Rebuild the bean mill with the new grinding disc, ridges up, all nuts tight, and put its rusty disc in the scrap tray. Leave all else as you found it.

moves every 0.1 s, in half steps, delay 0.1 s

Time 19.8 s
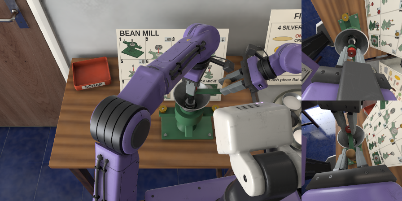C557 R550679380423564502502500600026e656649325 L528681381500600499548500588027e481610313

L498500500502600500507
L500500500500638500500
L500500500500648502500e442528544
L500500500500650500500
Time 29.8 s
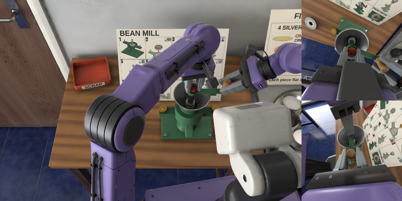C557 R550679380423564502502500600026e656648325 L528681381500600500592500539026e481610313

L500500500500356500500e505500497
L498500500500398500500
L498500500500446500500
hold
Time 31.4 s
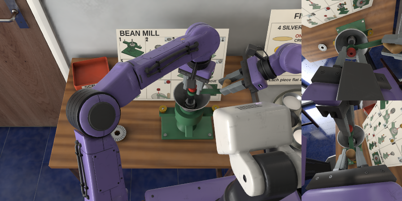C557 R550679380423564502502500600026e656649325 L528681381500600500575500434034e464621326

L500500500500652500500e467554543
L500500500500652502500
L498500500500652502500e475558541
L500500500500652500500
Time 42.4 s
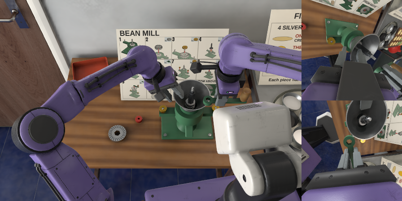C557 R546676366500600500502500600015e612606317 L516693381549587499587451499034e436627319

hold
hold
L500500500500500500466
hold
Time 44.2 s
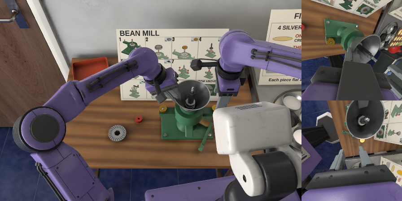C557 R546674366500600500502500600044e612606316 L516694381549587499587451499005e436627319

R505498517500484500500 L492484499500500500529
R513500534500468500500 L482468499
R518528549500452500500 L474452500
R520562556500444500500e526536569 L471448502502504500500e483496481
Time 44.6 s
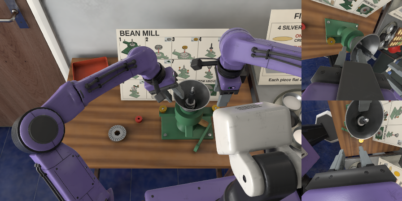C557 R548675371500600500487500599044e614608320 L514690381550587500587450499034e434626317

R518600551500442500500e526544579 L475458502517532505500e483506493
R515620545500444500500e522550578 L482474501535566510500e483516503
R511626532500450502500e515548569 L486492500549594512500e486524514
R509620520502458502500e511546560 L488500500553608512510e487530518
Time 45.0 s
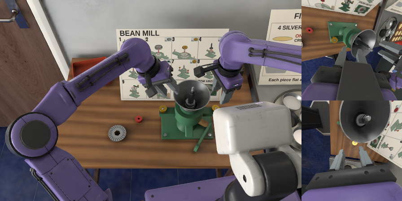C557 R550691378500600499459501591044e617615334 L510684381547588500585455474034e432628316

R504596511502468502500e507536544 L488508500552612514500e487532520
R501568504502478500500e503526531 L488514500552614514500e488534522
R500536500 L490520500550616514500e490536523
R500516498 L490524498546618513500e492536523
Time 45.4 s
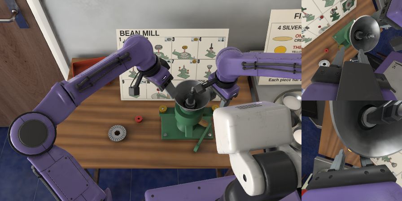C557 R551706380500600499443501582044e618620340 L508686381539592499550478416044e430634320

L492526499544618513500e494538525
L494526499542620515500e496538526
L494526501540620514500e498538526
L494528501536622514500e500538524
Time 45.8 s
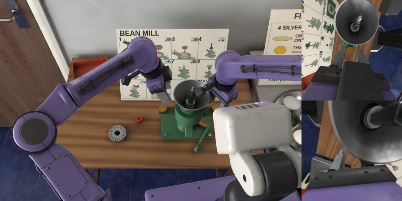C557 R551707380500600500442500582044e618621340 L507690381531595499483505402044e429641324

L494528501534622514500e500540524
L496528499532622513500e502540525
L496528499528622513500e502540523
L496530499526624514500e506540523
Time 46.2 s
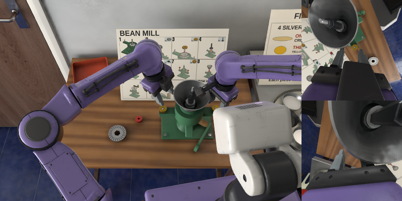C557 R551707380500600500442500582044e618620340 L506695381522597500422518440044e429647328

R500500500 L498530498522626514500e508542524
L498530498522626516500e508542524
L498532498518626515500e510544524
L499542496516626517500e512546524
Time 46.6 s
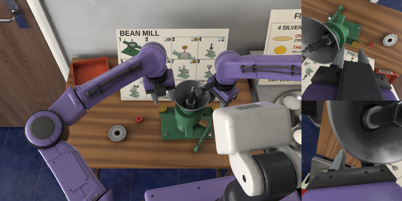C557 R551707380500600500442500582044e618620340 L504697382515599501402515510043e430654332

L503550494509628518500e518552527
L507558493507630521500
R504502503 L504500503500500500500e500500500
L504500503498474500500e497492495
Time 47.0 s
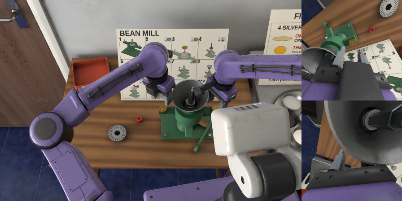C557 R550706380500600500442499582044e618620340 L503698382511599501432507573042e431659334

hold
L502500502501498504500
hold
hold
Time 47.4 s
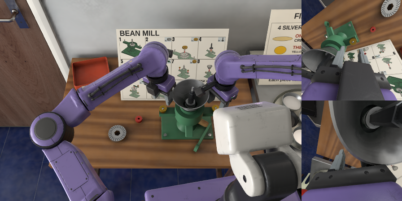C557 R551707380500600500442500582044e617620340 L504697382513599501420509560044e430658333

L498502500500498502500
R510494502 L490498500
R522488503 L481490503
R538478502 L475476504
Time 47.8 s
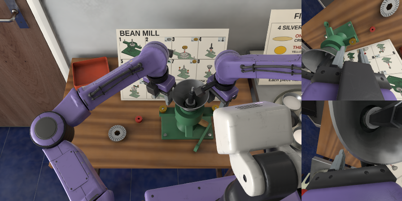C557 R552706380500600500442500582044e619620340 L503697382512599501420509560044e429658333

R557474497 L475466504500494500500
R589474486e582512452 L484466501494466497500
R615480476e605524438 L494470499491434493490
R615488476500500500500e605534438 L506476499483402489500
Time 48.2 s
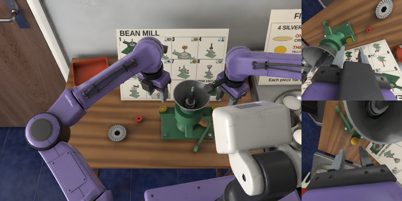C557 R562702380500600500442500582044e631622332 L499692383513599501415511551041e428654330

R594494480e584538453 L512478498480384487500
R556498489e553530474 L512484498476376486500
L511486498474374486500
L511490498472372485500e497466479
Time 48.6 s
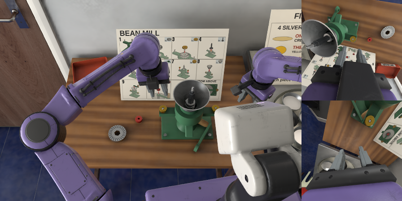C557 R577701376499600500442499582044e642627326 L501689383520598501403520485034e428647327

L512488498470374487500e501466482
L515490496466374486500e501468482
L515490496464376486500e503464480
L515492496462376486500e503466480
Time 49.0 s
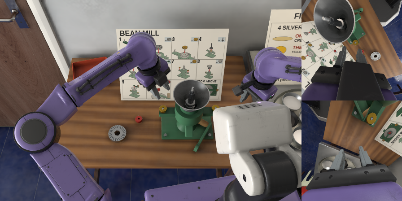C557 R578701376500600500442500582044e642627326 L503687382527596500442517421034e428641324

L515492496457376487500e505466481
L514492498456378487500
L514492498454378487500
L514494498452380486500
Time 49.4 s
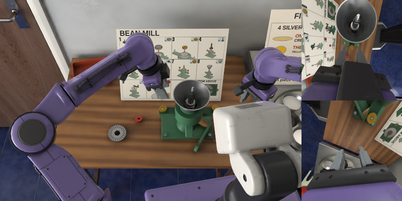C557 R577701376500600500442500582044e642627326 L506686382535594500511496401034e429635321

L513494496449380488500e511468480
L513496496447382488500e511470481
L514498498445382487500e513470482
L514500498443384487500e517468482
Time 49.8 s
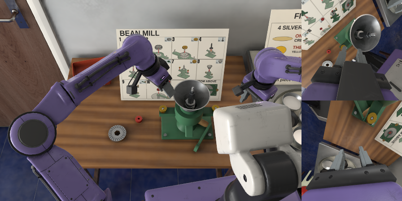C557 R578701376500600500442500582044e642627326 L508685381542591500570467437034e431629317

L512504498443390489500e519470485
L508502499459422491500
hold
hold
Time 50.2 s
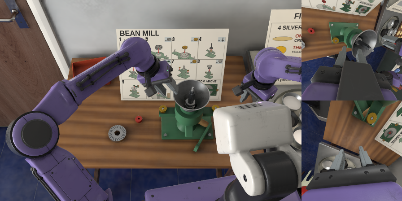C557 R578701376500600500442500582044e642627326 L510685381548588500588452496034e434625315

L500500500498498500500
hold
hold
hold
L508514499
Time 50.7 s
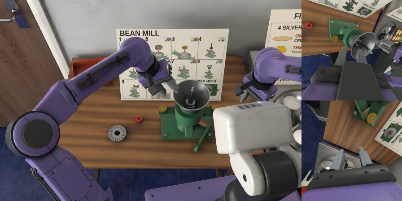C557 R578701376500600500442500582044e642627326 L510685381548588499588452500034e434625315

L514528498
L521540497500502498500
L523540498
L521534497
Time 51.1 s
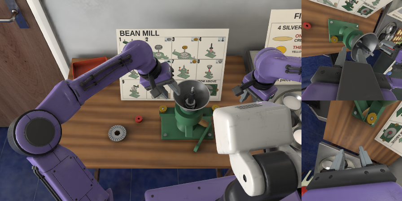C557 R578701376500600500442500582044e642627326 L513690381549587499587451499034e435626317

L516528499
hold
hold
hold
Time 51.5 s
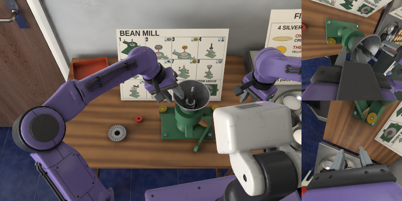C557 R578701376500600500442500582044e642627326 L515694381549587499587451499034e436627319

hold
L500500500500500500466
hold
hold
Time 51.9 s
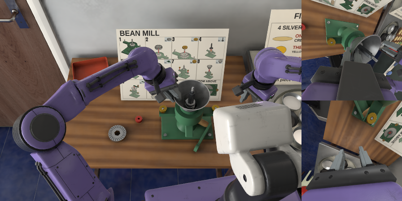C557 R578701376500600500442500582044e642627326 L516694381549587499587451499005e436627319

hold
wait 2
L500488500
L500472500
L498440500
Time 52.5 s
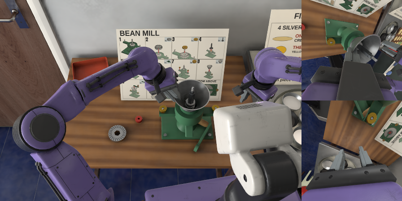C557 R578701377500600500442500582044e642627326 L516693381549587499587451499005e436626319

L498410500
L498380498e508474475
L498360498e512472476
L494364497e512474478
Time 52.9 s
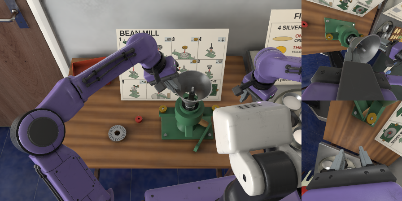C557 R577701376500600500442500582044e642627326 L515675381549587499587451499005e438622315

R498498500 L478386497e504480476
R482490499 L443430489e476496470
R461482502 L404472483e446514459
R428488509 L370514477e421532449
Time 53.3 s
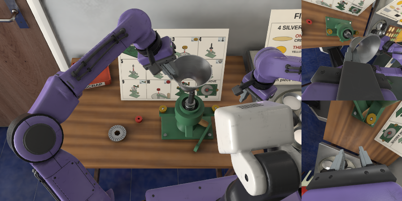C557 R576700377500600500442500582044e640626327 L508660379549587499587451499005e435620310

R401502513 L354540475e411544445
R388522517 L352560475500500500500e410554443
R392536517 L354570475
R417542513 L358578474
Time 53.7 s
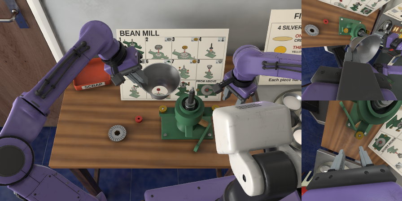C557 R558702379501600499442501582044e625621336 L483668375549587500587451499005e420629300

R446540510 L360580474
R473526504 L365584473
L367586473e445582451
L367592473
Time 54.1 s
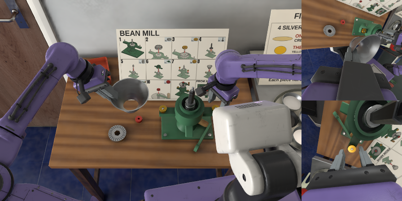C557 R551707380500600499442501582044e618621341 L460682371549587500587451498005e409640291

R500502500 L366594475
L368598475
L370600475
L374604476
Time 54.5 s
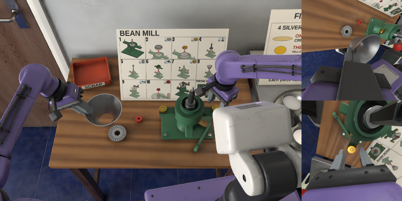C557 R551707380500600500442500582044e618621341 L437698367549587500587451498005e403654284

L380608477
L388612478
L402614482
L429606487
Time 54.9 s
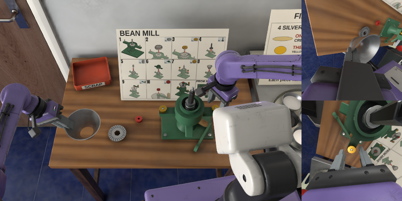C557 R551707380500600500442500582044e618621341 L418717364549587499587451498005e401662281

L459590491
L483566495
L494544497
L498524500
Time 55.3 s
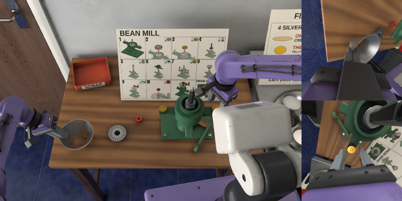C557 R551707380500600500442500582044e618621341 L413730363549587499587451499005e401664282

L500510500500500500529
L500502500
hold
hold
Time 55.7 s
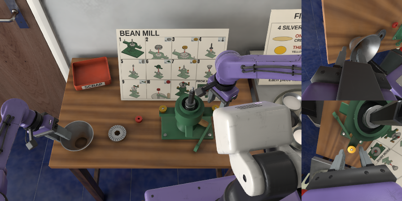C557 R551707380500600500442500582044e618621341 L413731363549587499587451499034e401664283

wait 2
L492482501
L482464499
L471446502502502500500
L475440502504508501500
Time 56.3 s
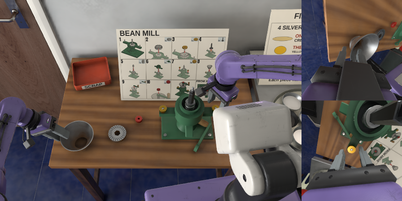C557 R551707380500600500442500582044e618621341 L410726363549587499587451498034e401663282

L505440507518534503500
L541446512533564507500e499502494
L574456516547592511500e499504496
L590464518553608512510e501494504
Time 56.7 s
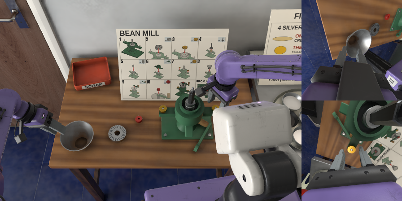C557 R551707380500600500442500582044e618621341 L414717364545589499583457465034e401662282

L598470520555616513500e504484513
L600472520555620513500e505482519
R500498500 L600474518552622514500
L601478516548622514500
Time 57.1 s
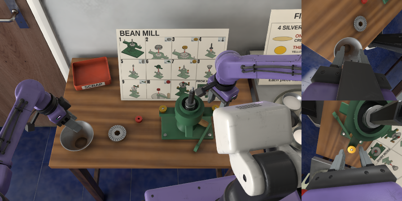C557 R551707380500600500442500582044e618621341 L431712368537593499539483410044e402659285

L600480518546624513500
L600482520543626513500
L602482520541626512500
L600484518536628514500e521474558
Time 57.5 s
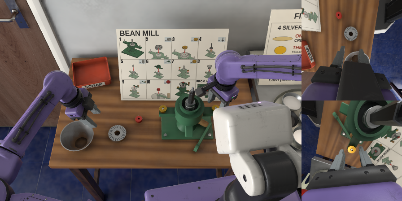C557 R551707380500600500442500582044e618621341 L448709371528596499467509406044e404654292

L602484518534628514500e525478563
L600486518532628513500
L602486520528630513500
L600488518526630512500
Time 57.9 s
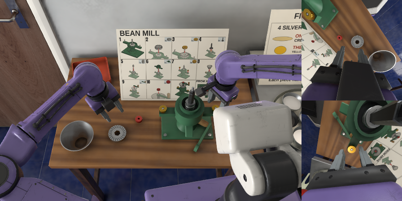C557 R551707380500600500442500582044e618621341 L465706374519598499411517457044e409650304

L602488518522630512500
L600490518520630513500e552494579
L600492518516632513500
L600496520514632512500
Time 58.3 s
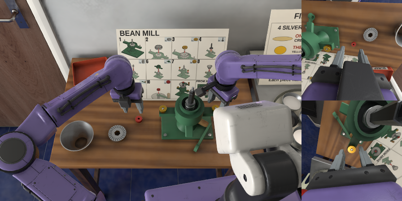C557 R551707380500600500442500582044e618621341 L482705377510599499406510534044e418647317

L602500520512632512500
L598506518508628513500e573518578
L585514513506610511500e566522567
L563520510503586509500e551526551
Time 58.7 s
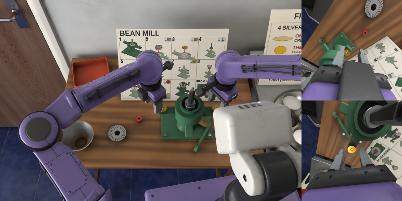C557 R551707380500600500442500582044e618621341 L499705380502600499454501589044e430649331

R500500500 L538516506501552504500
hold
hold
hold
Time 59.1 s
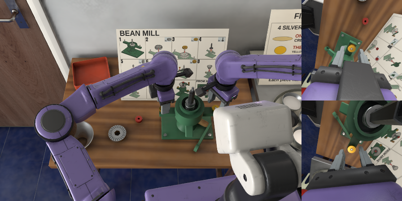C557 R551707380500600500442500582044e618621341 L504707381500600500476500597044e434651334

L500500500
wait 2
R500516500 L498518500
R500532500e500512514 L498534500
R500542500e499514516 L498542500
R500536500e500512514 L500536502
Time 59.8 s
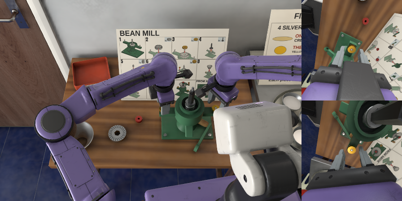C557 R551710380500600500442500582044e618622342 L504711381500600500476500597044e434653335

R500522500 L500522500
R502510498502500500460 L500510498502500500460
R500502498502500500460 L500502498502500500460
R500500498500500500465 L500500500500500500471
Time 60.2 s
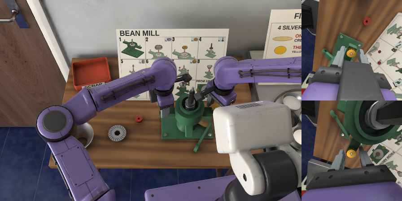C557 R551714380500600500442500582027e618623343 L504714381500600500476500597026e434655335

hold
R500500500500492500500 L500500500500492500500
R500500500500450500500 L500500500500450500500
R500500500500402500500e531538521 L500500500500402500500e507468493
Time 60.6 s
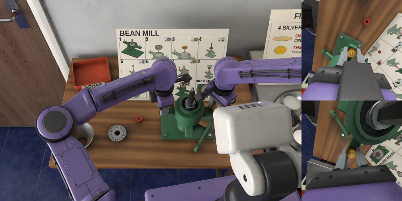C557 R551714380500600500436500577027e618624344 L504714381500600500469500595026e434654335

R500500500500366500500 L500500500500366500500
R500500500500354500500e540560529 L500500500500352500500
R500500498500350500500 L500500500500348500500
R500500498500348500500e532560525 L500500502500348500500e520448487
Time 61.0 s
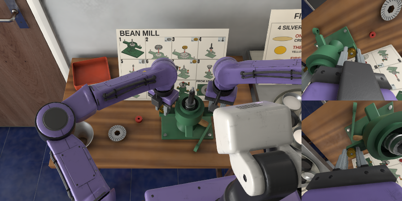C557 R551714380500600500400500507027e624633348 L504714381500600500409500542026e436645333

R500500498500348500500 L500500502500348500500
R500500498500348500500e523556522 L500500502500348500500
R500500498500348500500 L498500502500346500500
R500500498500346500500e518554517 L498500502500346500500e535446483
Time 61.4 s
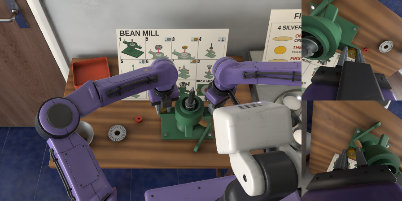C557 R551714380500600500433500426027e628642352 L504714381500600500411500455026e441636330

R502500498500346500500 L498500502500348500500
R502500500500348500500e516550513 L498500502500348500500
R502500500500348500500 L498500502500348502500
R502500500500348498500e508548511 L498500500500348502500e556448477
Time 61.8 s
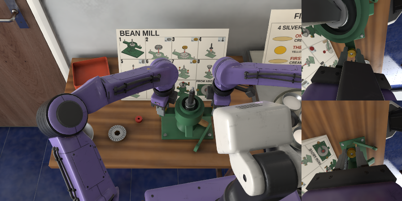C557 R551714380499600500516500401027e631650354 L504714381501600500480500402026e448627327

R502500500500348498500 L498500500500348502500
R502500500500348500500e504546511 L498500500500348502500
R502500500500348500500 L498500500500348502500
R500500500502346500500e505546509 L498500500498348502500
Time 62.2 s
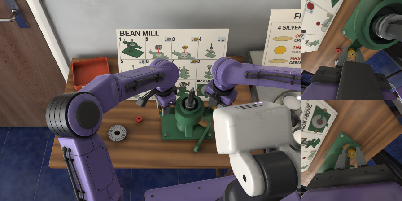C557 R551714380500600500587500451027e632657356 L504714381501600501564500423026e459618323

R500500500502346500500 L498500500498348500500
R500500500502348500500e501546508 L498500500498348500500e573474475
R500500500500348500500 L498500500500346500500
R500500500500348500500e499544506 L498500500500346500500
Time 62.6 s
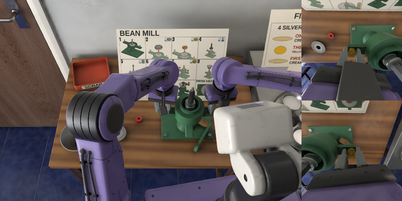C557 R551714380500600500593500538027e632664357 L504714381500600500600500502026e472613318

R500500500500348500500 L498500500500348500500e574488477
R500500500500356500500 L498500500500356500500e553494484
R500500500500398500500 L498500500500398500500
R500500500500444500500 L498500500500446500500
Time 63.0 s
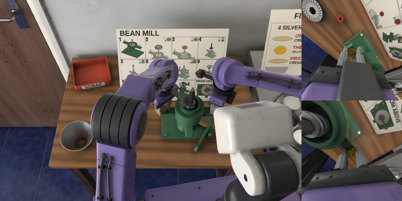C557 R551714380500600500535500594027e631671358 L504714381500600500566499575026e482612315

L500500500
R500500500500496500500
hold
hold
R500500500500550500510 L500500500500552502510
